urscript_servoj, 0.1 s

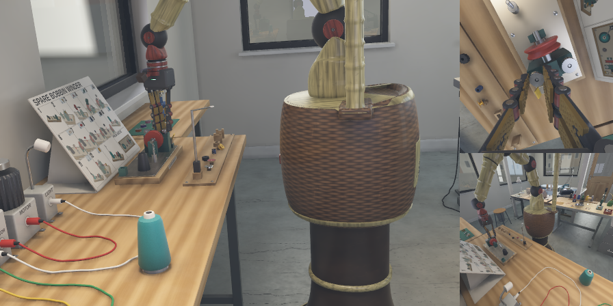R joints 0 16 36 91 0 36 104, 578 -3 108, 0 -1 -100, 97 -24 0, 22. Torso joints 249. Base. Camera -76 1525 471, 27 -92 -28, -96 -26 -7
servoj([0.0047, 0.2824, 0.6363, 1.5926, -0.0070, 0.6279, 1.8095])
rq_move(212)
set_torso([0.249])
set_base([0.000, 0.000, 0.0000])

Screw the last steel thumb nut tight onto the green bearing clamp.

servoj([0.0025, 0.2809, 0.6376, 1.5924, -0.0186, 0.6286, 2.2577])
rq_move(229)
set_base([0.000, 0.000, -0.0002])
